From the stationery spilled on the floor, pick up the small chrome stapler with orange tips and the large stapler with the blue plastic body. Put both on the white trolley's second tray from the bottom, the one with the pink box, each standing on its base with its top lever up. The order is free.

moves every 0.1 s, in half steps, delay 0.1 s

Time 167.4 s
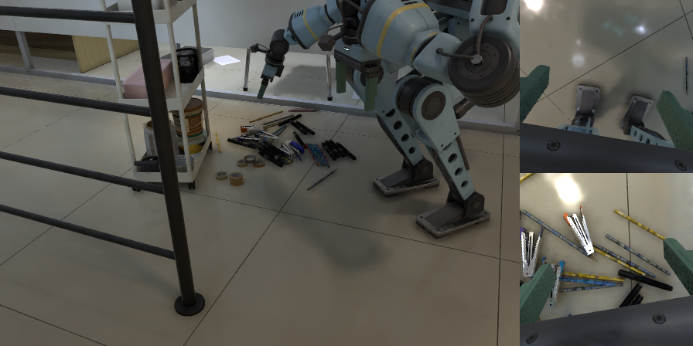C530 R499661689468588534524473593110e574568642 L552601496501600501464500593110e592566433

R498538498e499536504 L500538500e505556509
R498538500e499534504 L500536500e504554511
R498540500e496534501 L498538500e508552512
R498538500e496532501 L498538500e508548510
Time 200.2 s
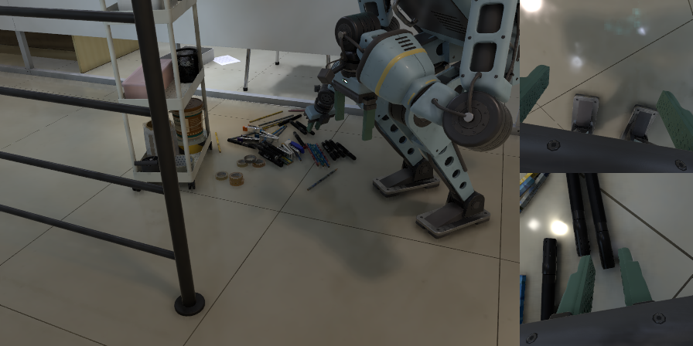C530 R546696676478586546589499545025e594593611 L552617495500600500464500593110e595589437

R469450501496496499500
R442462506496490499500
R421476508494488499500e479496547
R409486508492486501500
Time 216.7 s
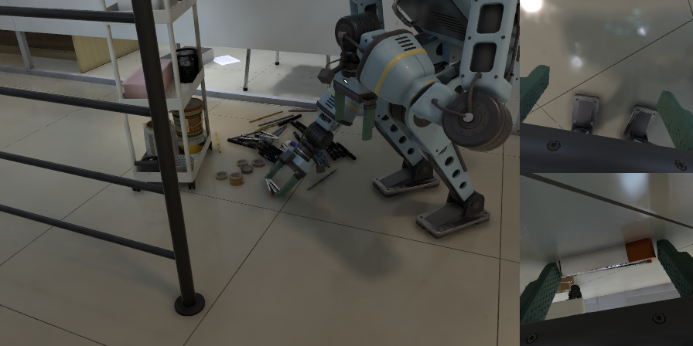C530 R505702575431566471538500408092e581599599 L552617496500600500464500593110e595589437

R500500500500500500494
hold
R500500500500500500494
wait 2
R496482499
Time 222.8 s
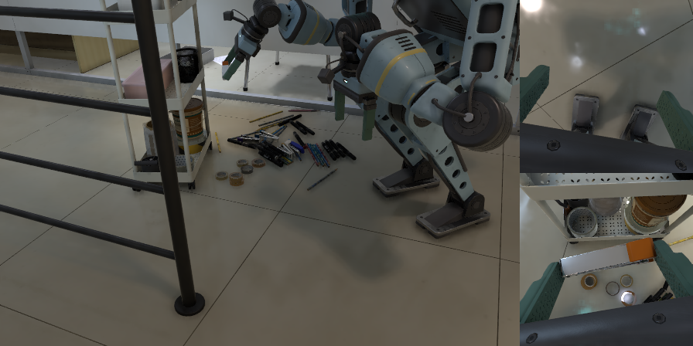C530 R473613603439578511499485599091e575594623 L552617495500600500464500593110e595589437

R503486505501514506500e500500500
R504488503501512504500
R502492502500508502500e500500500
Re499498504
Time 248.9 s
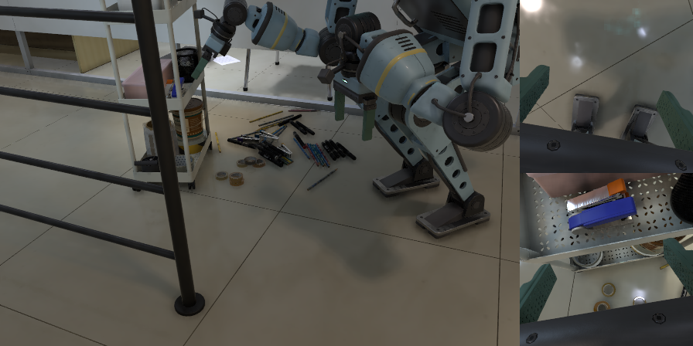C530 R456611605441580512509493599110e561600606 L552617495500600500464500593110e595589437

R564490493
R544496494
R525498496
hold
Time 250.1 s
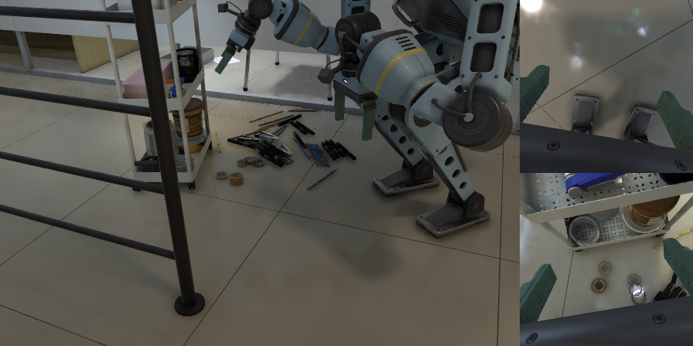C530 R469609604441580512509492599110e571599606 L552617495500600500464500593110e595589437

hold
hold
hold
hold
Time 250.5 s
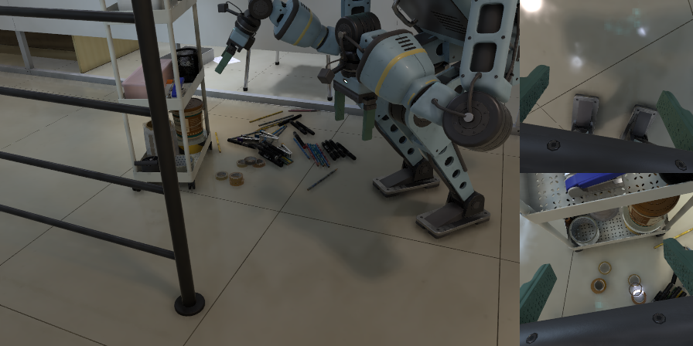C530 R469609604441580512509492599110e571599606 L552617495500600500464500593110e595589437

done
